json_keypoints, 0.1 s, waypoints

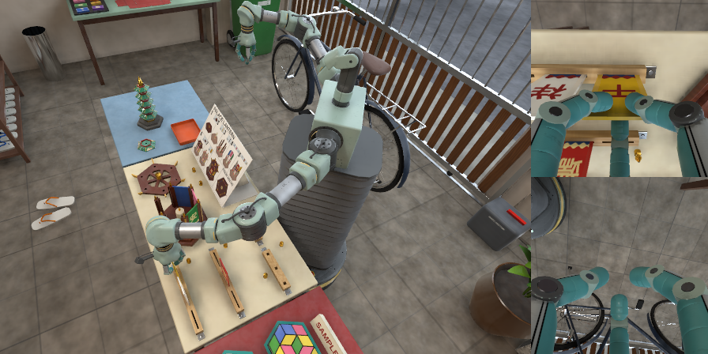R 531 -429 376, 0 0 -100, 44 -90 0, 24, tips 0 -20 147, 17 10 147, -17 10 147. L 472 626 137, 0 -1 -100, 96 -27 1, 15, tips 0 15 147, 14 -8 146, -14 -8 147. Base. Camera 77 1048 1241, 13 -64 -76, -96 -27 7
{"right": {"points": [531.7, -428.8, 496.0, 521.6, -409.6, 376.0, 540.7, -449.0, 376.1], "thumb": [0.0, -20.3, 146.8], "index": [17.2, 9.8, 146.6], "middle": [-17.2, 9.6, 146.7]}, "left": {"points": [471.2, 626.5, 256.7, 488.8, 620.8, 136.9, 454.8, 630.3, 136.6], "thumb": [0.0, 15.0, 146.6], "index": [14.0, -8.0, 146.5], "middle": [-13.8, -7.5, 146.8]}, "base": [0.0, 0.0, 0.000]}

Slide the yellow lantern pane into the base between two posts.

{"right": {"points": [531.3, -429.9, 496.1, 521.3, -409.7, 376.1, 540.6, -449.5, 376.0], "thumb": [0.0, -20.5, 146.9], "index": [17.4, 9.7, 146.8], "middle": [-17.3, 10.1, 146.9]}, "left": {"points": [470.6, 626.6, 254.5, 481.9, 622.7, 134.6, 460.8, 628.6, 134.4], "thumb": [0.0, 8.6, 146.6], "index": [8.0, -4.5, 146.6], "middle": [-7.5, -4.4, 146.9]}, "base": [0.3, -0.2, 0.000]}
